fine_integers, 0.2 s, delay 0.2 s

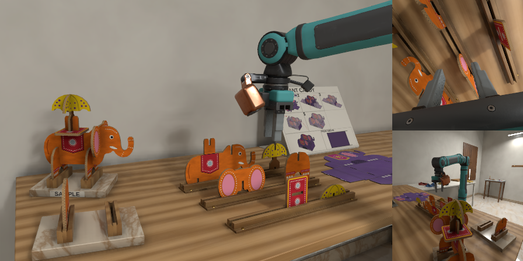R 561 75 170, 0 0 -100, -91 41 0, 44. Camera 19 754 348, 77 -60 -20, -61 -79 2
56104,7475,17048,-17106,26339,80,4354

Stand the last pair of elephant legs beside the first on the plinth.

54584,-2448,13143,-20251,24068,-50,4354
